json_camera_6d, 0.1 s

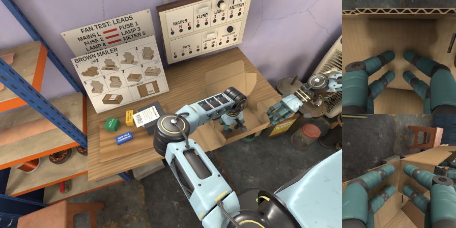R 455 21 832, -61 64 47, -71 -18 -68, 12, tips 18 -14 131, 19 14 131, -19 13 131, -19 -14 131. L 279 52 848, 24 49 84, -90 43 1, 11, tips 19 14 131, 19 -14 131, -19 -14 131, -19 14 132. Base. Camera 1559, -12 -56 -82
{"right": {"position": [0.455, 0.021, 0.832], "rotation": [0.355, 0.745, -0.565, -0.712, -0.176, -0.680], "gripper": 0.012, "thumb": [0.018, -0.014, 0.131], "index": [0.019, 0.014, 0.131], "middle": [-0.019, 0.013, 0.131], "ring": [-0.019, -0.014, 0.131]}, "left": {"position": [0.279, 0.052, 0.848], "rotation": [0.355, 0.762, -0.542, -0.904, 0.427, 0.008], "gripper": 0.011, "thumb": [0.019, 0.014, 0.131], "index": [0.019, -0.014, 0.131], "middle": [-0.019, -0.014, 0.131], "ring": [-0.019, 0.014, 0.132]}, "base": [0.000, 0.000, 0.000]}

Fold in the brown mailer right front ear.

{"right": {"position": [0.418, 0.022, 0.837], "rotation": [0.352, 0.748, -0.563, -0.715, -0.174, -0.677], "gripper": 0.012, "thumb": [0.018, -0.014, 0.132], "index": [0.019, 0.014, 0.131], "middle": [-0.019, 0.015, 0.131], "ring": [-0.019, -0.014, 0.131]}, "left": {"position": [0.280, 0.059, 0.856], "rotation": [0.356, 0.767, -0.534, -0.903, 0.429, 0.015], "gripper": 0.027, "thumb": [0.019, 0.030, 0.135], "index": [0.019, -0.014, 0.131], "middle": [-0.019, -0.014, 0.131], "ring": [-0.019, 0.014, 0.132]}, "base": [0.000, 0.000, 0.000]}
